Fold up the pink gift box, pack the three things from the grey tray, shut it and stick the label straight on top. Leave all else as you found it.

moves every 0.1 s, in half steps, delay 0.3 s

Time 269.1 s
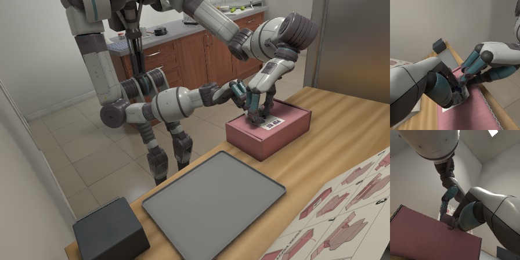C532 R532597425544537418507408462000t521551653i525567655m509555579e393620492 L538598416498600499582502557027t523465653i530418655m506418654e547574533

hold
Rt500498500i500500499
R502502498t500498500i500501500 Lt500504500
Rt500496500i500502500
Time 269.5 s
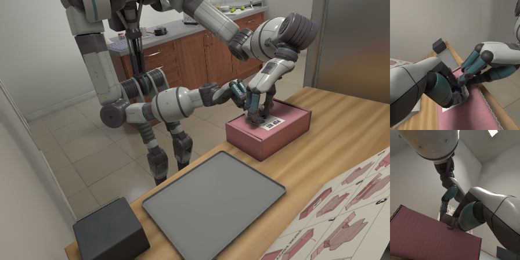C532 R532597425544537418507408463000t521551653i524569656m509555579e392620492 L538598416499600499582502557027t523465654i530418655m506418654e547574533

Ri500502500
Rt500496500
Rt500496500i500499500 Lt499504501
Rt499493500i499501500 Lm500499501
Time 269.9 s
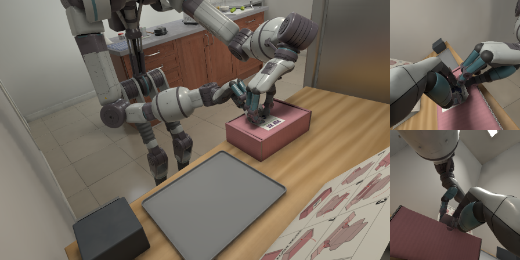C532 R532597425544536418507407463000t521550653i524571655m509555579e393619492 L538598416498600499582502557028t523466653i530418655m506418654e547574533

R500504498i500501500e495498480
R500504498t499490501i500502500m500500502e495496474
R500504498t499488501i500502500 Lt499504501
Rt499487502m500499509
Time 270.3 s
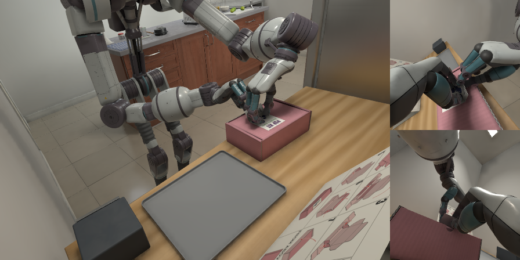C532 R532596424544537418507408462000t521549652i524572655m509555579e393619491 L537598416498600499582502557028t522466653i530418655m506418654e547575533

Rt499487502m500499506 Lt498504501
Rt498485502i499502500m500499509
R502508500t498484502m500500507 Lm501498501
Rt498483502 Lm501498500
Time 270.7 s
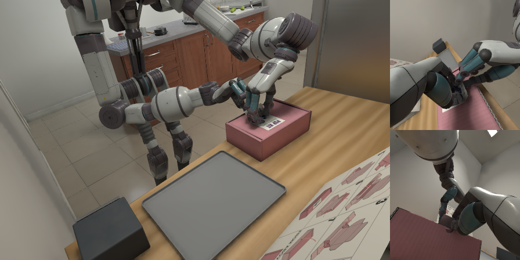C532 R532596424544536418507408463000t522546652i524573655m509554586e392619489 L537598416498600499582502557028t522466653i530418655m506418654e547575533

R502510500i500501500
Rt498483503 L502512504t498504500
R500512504t498482503 L498512508
R498512506t498481503i500501500 L495512514
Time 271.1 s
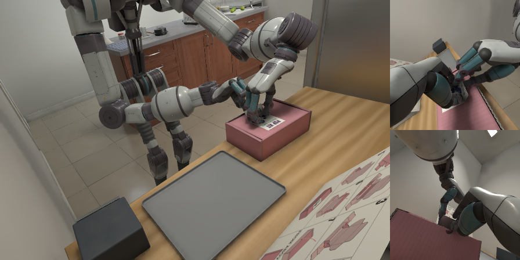C532 R532595424544536418507408463000t522544652i524575655m509554592e393619489 L537598416498600499582502557029t522466653i530418655m506418655e547575533

R496512506t498481503 L491510518i501500500
R494514508t499480503 L491510518m499500500
R492514512t498479503 L495512514t501499500i501502500
R491514514t498479502i500501500 L496512510t502494499i501504499m500502499
